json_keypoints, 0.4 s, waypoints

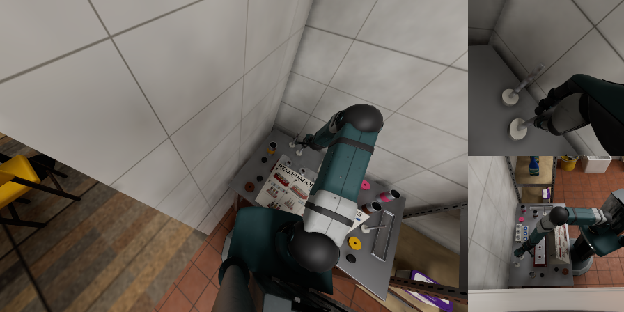R 658 -113 101, 4 -2 -100, 98 -19 4, 3, tips 15 39 125, 24 55 125, 7 58 126. Base. Camera 5 189 931, 49 12 -86, 24 -97 0
{"arm": {"points": [653.1, -110.1, 221.2, 647.0, -110.6, 100.8, 669.3, -114.9, 101.8], "thumb": [15.2, 38.6, 124.6], "index": [24.4, 54.6, 125.2], "middle": [6.6, 58.1, 125.8]}, "base": [0.0, 0.0, 0.000]}

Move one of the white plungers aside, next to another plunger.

{"arm": {"points": [653.3, -110.0, 221.3, 633.7, -107.9, 100.3, 682.7, -117.5, 102.6], "thumb": [15.2, 20.1, 123.6], "index": [24.7, 71.1, 125.2], "middle": [6.6, 75.6, 124.9]}, "base": [0.1, 0.0, 0.000]}
